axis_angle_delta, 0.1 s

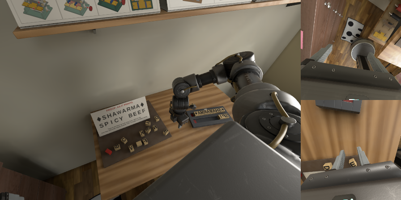R 370 -423 75, -1 -11 -99, -100 8 0, 38. L 399 345 204, 0 0 -100, 0 -100 0, 110. Base. Head -35 47. Camera 115 -46 744, 56 -39 -73, -57 -82 0

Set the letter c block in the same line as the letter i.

right position: 2.4 6.5 0.0; rotation: 0.30 0.03 0.95 4.7; gripper: 3.8
base: 0.0 0.0 0.0
